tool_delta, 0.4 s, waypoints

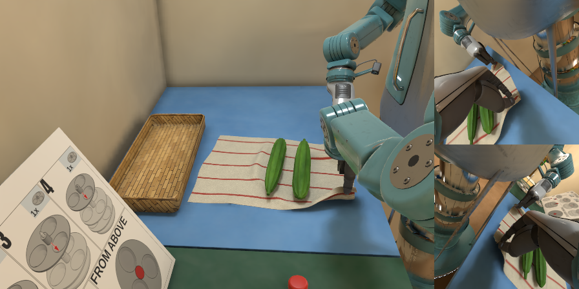R 279 487 863, 3 100 -2, -24 -1 -97, 0, tips 16 40 123, 17 53 124, 6 45 63. L 234 487 676, 4 100 1, -25 2 -97, 0, tips 16 -40 123, 16 -54 124, 6 -45 63. Base. Camera 528, -3 49 87, 100 6 0

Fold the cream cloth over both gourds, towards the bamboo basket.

R442501466500528499500t500508497i501492497m500500500 L442501467499528499500t500493498i501508497m500501501
